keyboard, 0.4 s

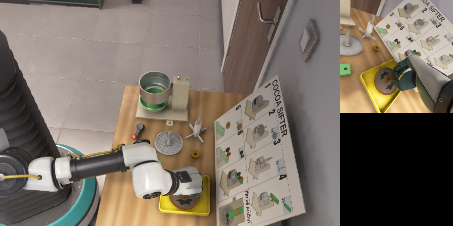R 81 865 387, 8 100 4, 89 -9 44, 3, tips 14 36 124, 26 57 126, 6 51 124, -10 43 56, -22 42 51. Base. Camera 924, 3 79 61, 100 -4 0

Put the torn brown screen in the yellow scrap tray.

> a2 r34 w7 q1 z26 thumb 1 -9 0 index -2 12 -1 middle 0 15 1 ring 0 -1 6 little 0 -1 3
